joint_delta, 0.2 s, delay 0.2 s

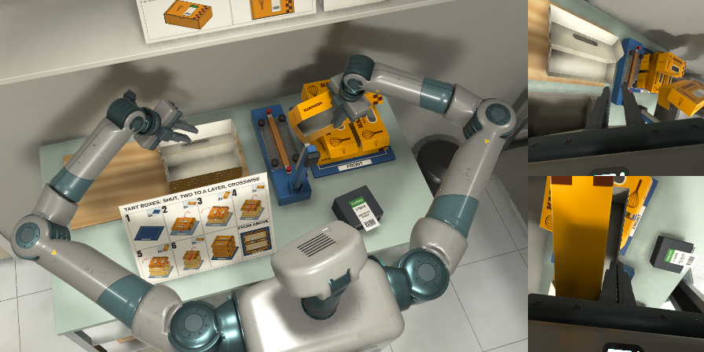R joints 99 49 -93 105 -88 87 131, 618 -275 294, 10 3 -99, -96 -25 -11, 1. L joints 79 48 -66 104 96 -72 78, 652 155 339, 21 -55 -81, 34 -73 59, 22. Torso joints 850. Base. Camera -165 203 1578, 45 -15 -88, -26 -97 3

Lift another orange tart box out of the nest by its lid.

R455569465468437440526499 L503425436287476402276500 T497 B500500500
